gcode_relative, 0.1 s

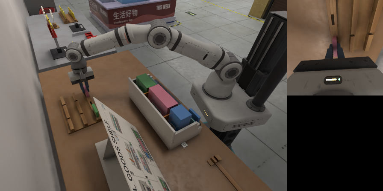R 780 -101 51, 0 0 -100, 95 32 0, 12. Base. Camera 630 627 665, -16 -71 -69, -98 20 2

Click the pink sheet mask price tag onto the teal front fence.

G91 G1 X0.2 Y-0.1 Z13.9 A0.0 B0.0 C0.0 S0.0
